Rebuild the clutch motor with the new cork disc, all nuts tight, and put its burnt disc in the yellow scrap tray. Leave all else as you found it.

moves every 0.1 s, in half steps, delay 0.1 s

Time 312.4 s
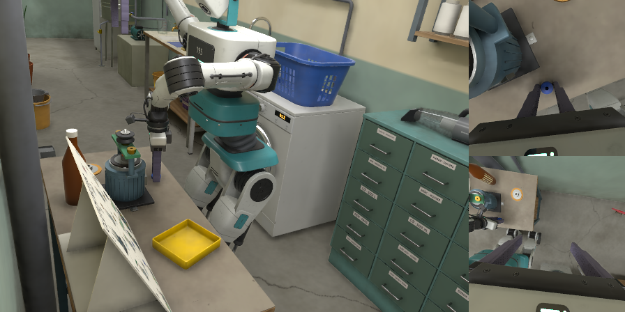C524 R403553617500600500452500588128e428510684 L453659541500600500476500597047e478554480

hold
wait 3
L500482500
L500462497500500500494
L500442493500504500500
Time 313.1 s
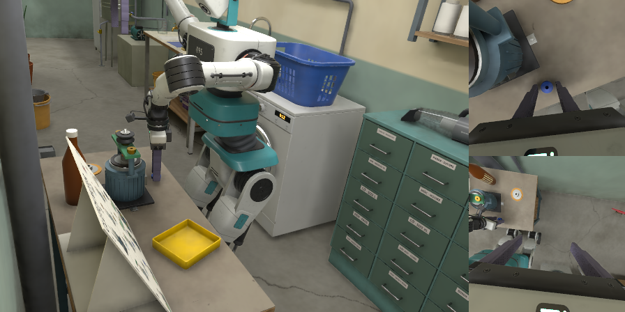C524 R403553617500600500452500588128e428510684 L453655541500600500476500597047e479551480

L502426487498508499500
L502412474498516499500
L501404461500522500500e559440476
L502402457501526498500
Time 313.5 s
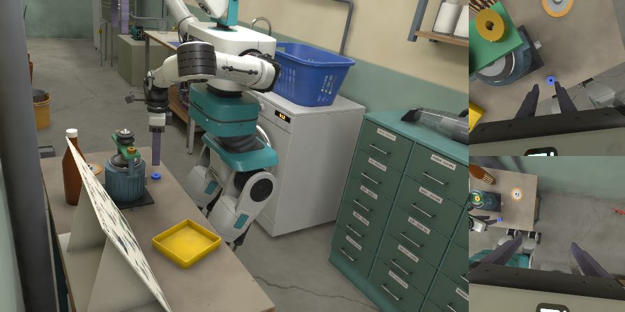C524 R403553617500600500452500588128e428510684 L453636535499600500487500599041e489540475

L502402457501528498500
L499402454498528499500
L495402452498528499500
L484406451498530499500
